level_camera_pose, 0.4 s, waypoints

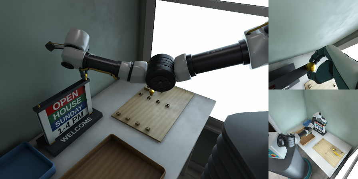R -212 440 723, 0 100 0, -9 0 100, 24, tips 14 26 124, 24 66 126, 7 65 125, -10 42 58, -22 41 52. Base. Camera 698, 2 58 81, 100 -3 0
R447610431500600500491500600024t500500500i500500500m500500500r500500500l500500500 B500500500

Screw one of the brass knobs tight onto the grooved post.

R447610431500600500432501573034t500495500i500504500m500505500
